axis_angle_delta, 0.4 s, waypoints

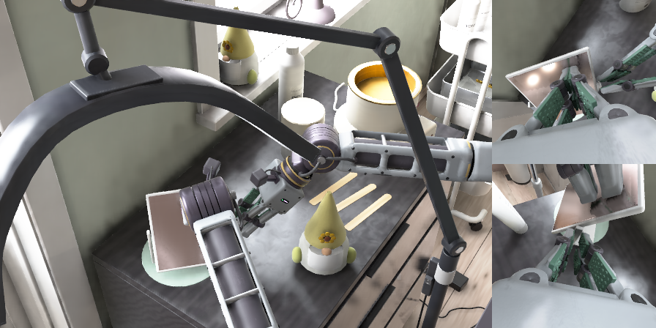R 703 -130 87, 45 50 -74, 73 -68 -2, 12. L 756 -79 139, 48 -46 -75, -70 -71 0, 0. Camera 161 559 1064, 44 -58 -68, -80 -59 -2

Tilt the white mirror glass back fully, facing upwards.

right position: 0.0 0.0 0.0; rotation: -0.44 0.47 0.77 0.1; gripper: 0.0
left position: 0.2 -0.2 -0.1; rotation: -0.21 -0.97 0.12 0.2
